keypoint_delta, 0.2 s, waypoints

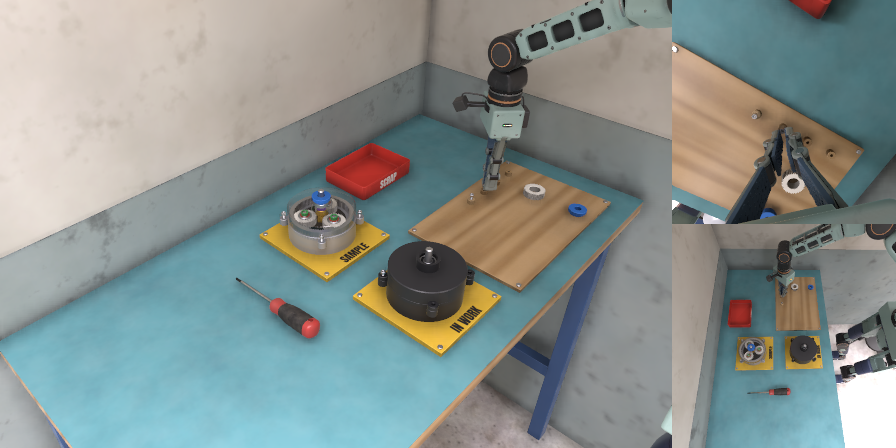R 320 679 1054, 0 100 0, -1 0 100, 8. Base. Camera 1583, -1 60 80, 100 1 0

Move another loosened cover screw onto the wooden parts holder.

R500501500501500486500500514
